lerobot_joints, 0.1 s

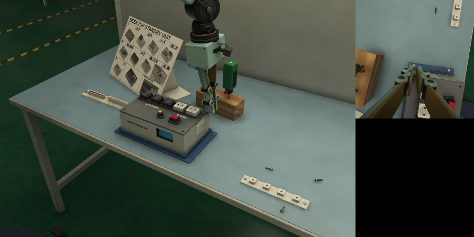R joints 42 51 88 -8 37 54, 686 -629 135, 1 -13 -99, -100 -1 -1, 8. Torso joints 187. Base. Camera -196 -1096 759, 68 47 -56, 56 -83 -2
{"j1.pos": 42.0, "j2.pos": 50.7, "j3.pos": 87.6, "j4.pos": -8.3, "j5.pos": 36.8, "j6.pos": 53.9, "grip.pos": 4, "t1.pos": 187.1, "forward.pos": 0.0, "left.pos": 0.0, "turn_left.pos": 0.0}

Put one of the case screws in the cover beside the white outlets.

{"j1.pos": 42.1, "j2.pos": 50.5, "j3.pos": 87.4, "j4.pos": -7.8, "j5.pos": 37.4, "j6.pos": 53.4, "grip.pos": 3, "t1.pos": 187.2, "forward.pos": 0.0, "left.pos": 0.0, "turn_left.pos": 0.0}
